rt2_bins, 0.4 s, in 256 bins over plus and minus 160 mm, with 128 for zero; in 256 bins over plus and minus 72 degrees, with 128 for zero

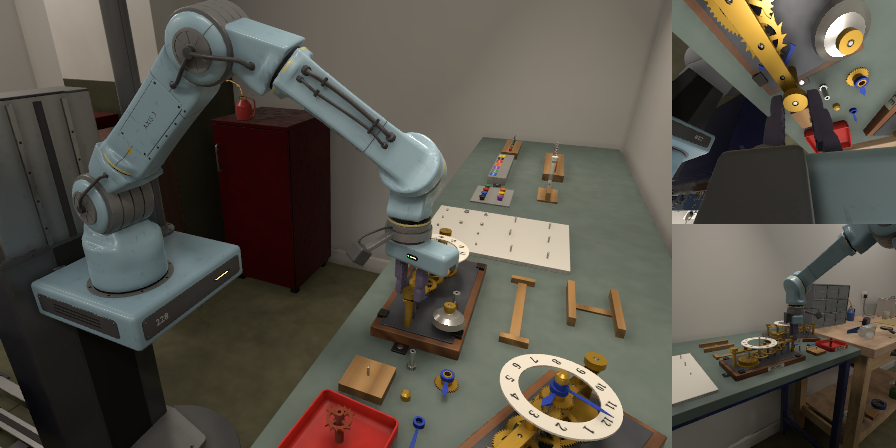R 632 44 93, 0 0 -100, 94 -33 0, 23. Base. Camera 781 -530 461, -39 83 -41, 91 42 0

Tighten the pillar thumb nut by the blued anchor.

0 134 133 129 128 127 40 255 128 128 128
